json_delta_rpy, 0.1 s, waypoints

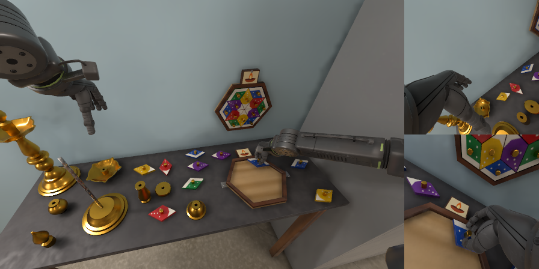R 526 -363 32, -3 12 -99, 96 -27 -6, 21, tips 12 23 104, 20 57 105, 5 56 105, -9 34 53, -18 33 48. L 503 139 342, 0 0 -100, -100 1 0, 81, tips 13 10 103, 18 -89 104, 3 -90 105, -11 -90 102, -24 -88 86. Base. Camera 142 -26 554, 74 -18 -65, -23 -97 0

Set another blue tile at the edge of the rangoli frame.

{"right": {"position": {"x": -4.8, "y": -17.4, "z": 32.0}, "grip": 0.27, "thumb": {"thumb_x": 0.1, "thumb_y": -0.4, "thumb_z": 0.0}, "index": {"index_x": 0.0, "index_y": 0.2, "index_z": 0.0}, "middle": {"middle_x": 0.0, "middle_y": -0.2, "middle_z": 0.0}, "ring": {"ring_x": 0.0, "ring_y": 0.0, "ring_z": 1.4}, "little": {"little_x": 0.3, "little_y": -0.2, "little_z": 1.7}}, "left": {"position": {"x": -0.4, "y": 0.4, "z": 0.5}, "rotation": {"roll": 0.0, "pitch": 0.0, "yaw": 0.5}}, "base": {"forward": 0.1, "left": 0.0, "turn_left": 0.0}}
